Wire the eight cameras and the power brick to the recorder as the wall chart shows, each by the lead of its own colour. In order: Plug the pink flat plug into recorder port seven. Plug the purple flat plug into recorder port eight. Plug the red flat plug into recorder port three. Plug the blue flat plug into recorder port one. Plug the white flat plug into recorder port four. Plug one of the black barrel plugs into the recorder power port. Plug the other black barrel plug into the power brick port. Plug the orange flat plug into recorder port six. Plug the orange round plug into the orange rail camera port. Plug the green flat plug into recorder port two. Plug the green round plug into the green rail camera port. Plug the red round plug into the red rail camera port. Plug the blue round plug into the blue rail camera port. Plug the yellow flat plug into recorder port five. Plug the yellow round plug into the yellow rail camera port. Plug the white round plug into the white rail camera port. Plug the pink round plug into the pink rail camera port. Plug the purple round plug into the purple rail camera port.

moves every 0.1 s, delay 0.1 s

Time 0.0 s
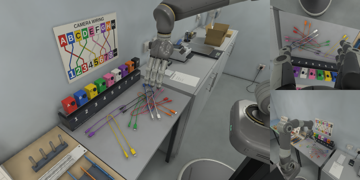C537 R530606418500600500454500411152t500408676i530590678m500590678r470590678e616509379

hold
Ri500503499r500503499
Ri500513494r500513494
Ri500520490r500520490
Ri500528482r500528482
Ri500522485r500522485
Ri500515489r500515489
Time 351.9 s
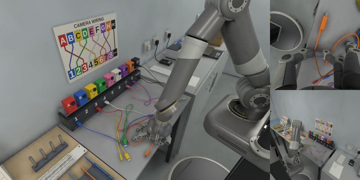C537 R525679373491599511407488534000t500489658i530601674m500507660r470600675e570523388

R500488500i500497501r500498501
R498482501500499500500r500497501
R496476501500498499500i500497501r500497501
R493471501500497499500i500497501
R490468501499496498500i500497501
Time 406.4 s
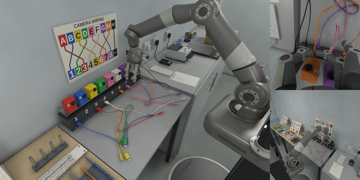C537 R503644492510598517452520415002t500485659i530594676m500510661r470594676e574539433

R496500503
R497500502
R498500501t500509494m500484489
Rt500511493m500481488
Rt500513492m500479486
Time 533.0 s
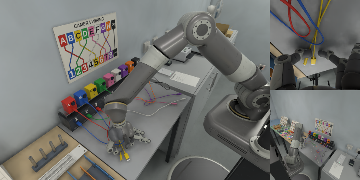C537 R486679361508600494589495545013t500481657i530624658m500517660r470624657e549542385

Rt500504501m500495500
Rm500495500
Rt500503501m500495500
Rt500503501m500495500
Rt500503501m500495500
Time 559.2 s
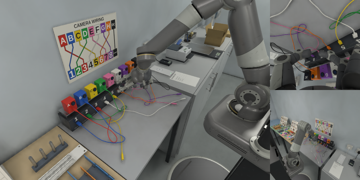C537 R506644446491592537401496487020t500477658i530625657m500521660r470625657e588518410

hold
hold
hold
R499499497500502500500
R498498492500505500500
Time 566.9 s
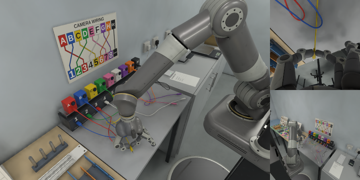C537 R498667358506600493589498546002t500484658i530604672m500510661r470603672e564527373

R529501515503477500500
R525501516502477500500t500514491i500498501m500478485r500499501
R521501517501476500500
R519500518500476499500i500498501m500477484r500497502
R518500518500477499500
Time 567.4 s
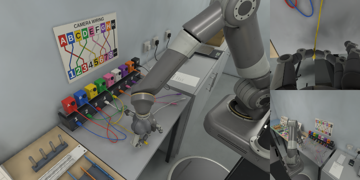C537 R512668367506600499559497581002t500484658i530602673m500510661r470603673e570522378

R517500519500477499500t500515490i500498501m500476483r500497501
R516499520500476500500t500516490i500498501m500475483r500497501
R514498521500477500500
R513498521500477499500t500517489i500497502m500474481r500498501
R510498520501476499500
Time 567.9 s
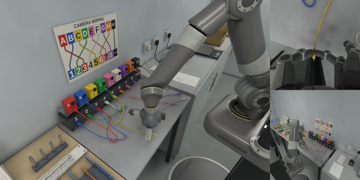C537 R521667378506600502517497598002t500485658i530599674m500510661r470598674e576519384

R507497518500476500500t500517488i500497502m500473480r500497501
R505497517500477500500
R504496517500477500500
R503496517500476500500
R502496518500476500500i500498500r500499501
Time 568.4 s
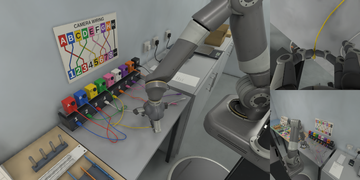C537 R524666388504600505471497596002t500485658i530596676m500510661r470595675e580517389

R501494518500477500500
R499493517500477500500
R496492516501476499500e507499512
R494491515500476499500
R492490514500477499500
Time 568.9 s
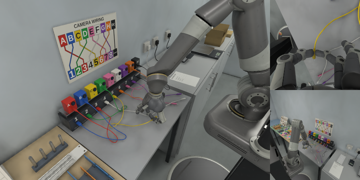C537 R523662397502600506430497572002t500485658i530594676m500510661r470594676e584516396

R490489513500477499500
R488488511499476499500
R487488509499476499500
R486488507500476499500
R485488506500477499500
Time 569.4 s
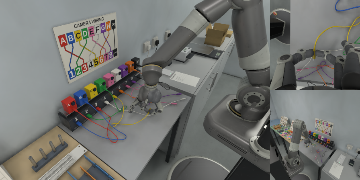C537 R517655404501600506406499533002t500485658i530594676m500510661r470594676e586516400

R485488506500477499500
R484488505499476499500
R481487503500476499500
R477486502500476498500
R475485500500477497500
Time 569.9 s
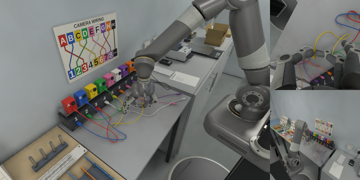C537 R507648406500600505401501487002t500485658i530594676m500510661r470594676e584518404

R473486498501477497500
R472486496501476498500
R472486495501476498500
R473488496501477497500
R471490497501477497500
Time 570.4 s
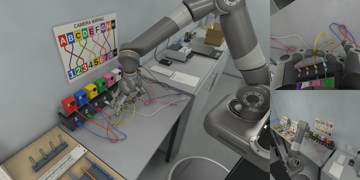C537 R492640405503600507417507444002t500485658i530594676m500510661r470594676e575524407

R467492498502479497500
R464494499503483496500
R462497501503485496500
R463501503503487497500
R467505506503491498500
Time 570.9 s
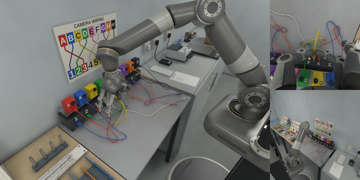C537 R473637404507599513443514419002t500485658i530594676m500510661r470594676e558537406

R472507509503495499500
R477509513502498499500
R481510514502499500500
R484510515
R487508514501500500500
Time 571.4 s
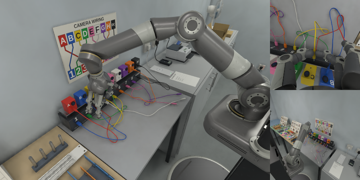C537 R459642410509598517449519416002t500485658i530594676m500510661r470594676e547549405

R489505513
R491504512501499500500
R495502507
R499500502501500500500
hold
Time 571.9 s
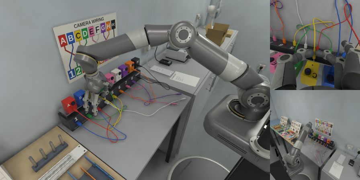C537 R454644416510598518450521416002t500485658i530594676m500510661r470594676e544554405

hold
hold
R496500505498500498500
R492500510497501496500
R492501509
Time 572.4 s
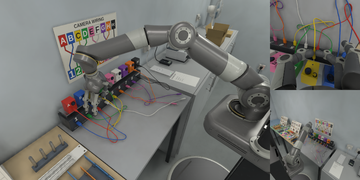C537 R453644417512598517450521416002t500485658i530594676m500510661r470594676e541559405

R494500504
R497499502
R497500503
R496500503
R497500502
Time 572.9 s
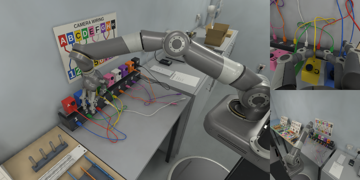C537 R450644420513598516450521416002t500485658i530594676m500510661r470595676e539563404

R499500502
hold
hold
hold
R499500502
hold
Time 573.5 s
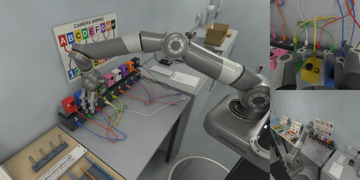C537 R450644420513598516450521416002t500485658i530594676m500510661r470595676e538564403

R498500503
R497500503
R496500504
R496500504
R496500505
